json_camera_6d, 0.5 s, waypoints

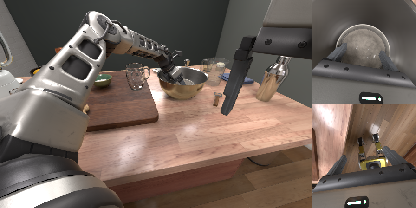R 144 25 140, 0 83 56, 72 39 -58, 110. L 130 -107 682, 54 54 64, 39 51 -77, 96. Camera 359, 0 -83 -56
{"right": {"position": [0.144, 0.025, 0.140], "rotation": [0.696, -0.399, 0.598, 0.718, 0.387, -0.578], "gripper": 0.110}, "left": {"position": [0.130, -0.107, 0.682], "rotation": [0.746, -0.662, -0.069, 0.386, 0.515, -0.765], "gripper": 0.096}}

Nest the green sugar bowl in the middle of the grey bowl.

{"right": {"position": [0.144, 0.025, 0.140], "rotation": [0.695, -0.399, 0.598, 0.719, 0.387, -0.578], "gripper": 0.110}, "left": {"position": [0.129, -0.105, 0.683], "rotation": [0.745, -0.664, -0.070, 0.387, 0.514, -0.765], "gripper": 0.068}}
